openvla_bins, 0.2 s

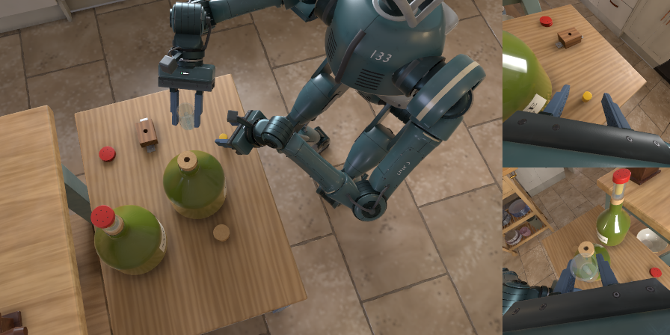R -141 -103 920, -8 91 41, -99 -10 3, 37. L -66 -95 1146, -61 -7 79, 50 -80 33, 60. Base. Camera 1144, 1 -36 -93

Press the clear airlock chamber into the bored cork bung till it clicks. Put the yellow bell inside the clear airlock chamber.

127 140 123 127 128 127 65 129 127 140 128 128 130 139 128 128 128
